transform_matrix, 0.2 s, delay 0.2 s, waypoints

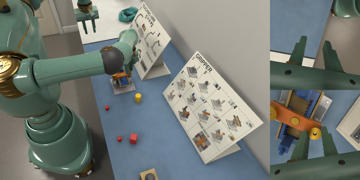R 525 -31 107, -1 0 -100, 77 64 -1, 25. L 373 174 259, 0 1 -100, -100 0 0, 33. Base. Camera 316 -755 847, 20 61 -77, 95 -31 0
right matrix: -0.640 0.768 -0.010 0.525 0.768 0.640 -0.001 -0.031 0.006 -0.009 -1.000 0.107; gripper: 0.025
left matrix: -0.003 -1.000 0.004 0.373 -1.000 0.003 0.010 0.174 -0.010 -0.004 -1.000 0.259; gripper: 0.033
base: 0.000 0.000 0.000

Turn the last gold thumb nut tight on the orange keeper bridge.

right matrix: 0.250 0.968 -0.007 0.526 0.968 -0.250 -0.006 -0.030 -0.007 -0.005 -1.000 0.107; gripper: 0.020
left matrix: 0.001 -1.000 0.000 0.374 -1.000 -0.001 0.010 0.173 -0.010 0.000 -1.000 0.259
base: 0.001 0.000 0.001
